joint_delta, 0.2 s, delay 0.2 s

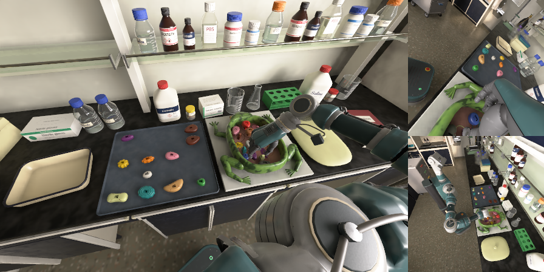R joints 98 121 -109 113 118 -71 -80, 245 -422 102, 0 1 -100, 43 90 1, 34, tips 15 13 125, 15 79 125, 6 44 74, -10 40 66, -21 39 60. Torso joints 684. Base. Head -38 49. Camera 111 -54 602, 51 -40 -76, -61 -79 0

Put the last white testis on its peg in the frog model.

R515382458588448611652497t500502500i500500500m500500499r499500500l500500500 B500500500 E501500
